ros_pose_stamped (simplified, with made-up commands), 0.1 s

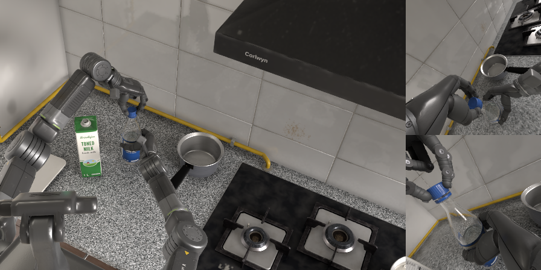R 656 244 95, 13 90 -41, 99 -14 0, 54, tips 16 12 125, 21 79 125, 4 83 125, -12 83 121, -28 103 103. L 653 229 237, -1 1 -100, -81 59 1, 21, tips 14 -28 124, 24 -62 125, 6 -67 125, -10 -43 55, -22 -42 50. Camera -335 -406 1330, 66 26 -71, 44 -89 8
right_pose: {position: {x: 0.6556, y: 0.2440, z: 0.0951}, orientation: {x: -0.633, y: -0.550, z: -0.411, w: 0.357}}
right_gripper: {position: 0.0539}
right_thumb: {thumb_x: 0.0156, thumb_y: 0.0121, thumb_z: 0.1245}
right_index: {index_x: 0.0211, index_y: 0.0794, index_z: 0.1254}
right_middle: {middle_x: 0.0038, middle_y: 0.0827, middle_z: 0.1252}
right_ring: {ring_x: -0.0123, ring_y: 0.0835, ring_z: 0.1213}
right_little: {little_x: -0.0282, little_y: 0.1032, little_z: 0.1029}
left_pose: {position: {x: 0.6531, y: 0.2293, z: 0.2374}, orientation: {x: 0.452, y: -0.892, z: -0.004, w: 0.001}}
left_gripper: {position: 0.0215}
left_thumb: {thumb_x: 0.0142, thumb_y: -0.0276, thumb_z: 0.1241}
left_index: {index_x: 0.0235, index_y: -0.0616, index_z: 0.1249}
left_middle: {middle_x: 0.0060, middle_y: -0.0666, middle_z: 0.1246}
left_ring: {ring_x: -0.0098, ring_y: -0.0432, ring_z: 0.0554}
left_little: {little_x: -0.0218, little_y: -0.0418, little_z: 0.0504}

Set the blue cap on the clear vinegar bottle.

right_pose: {position: {x: 0.6557, y: 0.2437, z: 0.0952}, orientation: {x: -0.633, y: -0.551, z: -0.411, w: 0.357}}
right_gripper: {position: 0.0390}
right_thumb: {thumb_x: 0.0157, thumb_y: 0.0440, thumb_z: 0.1175}
right_index: {index_x: 0.0202, index_y: 0.0600, index_z: 0.1215}
right_middle: {middle_x: 0.0042, middle_y: 0.0735, middle_z: 0.1231}
right_ring: {ring_x: -0.0120, ring_y: 0.0792, ring_z: 0.1212}
right_little: {little_x: -0.0282, little_y: 0.1036, little_z: 0.1029}
left_pose: {position: {x: 0.6529, y: 0.2278, z: 0.2358}, orientation: {x: 0.398, y: -0.917, z: -0.001, w: -0.001}}
left_gripper: {position: 0.0092}
left_thumb: {thumb_x: 0.0142, thumb_y: -0.0275, thumb_z: 0.1241}
left_index: {index_x: 0.0235, index_y: -0.0617, index_z: 0.1249}
left_ring: {ring_x: -0.0100, ring_y: -0.0430, ring_z: 0.0556}
left_little: {little_x: -0.0211, little_y: -0.0410, little_z: 0.0510}
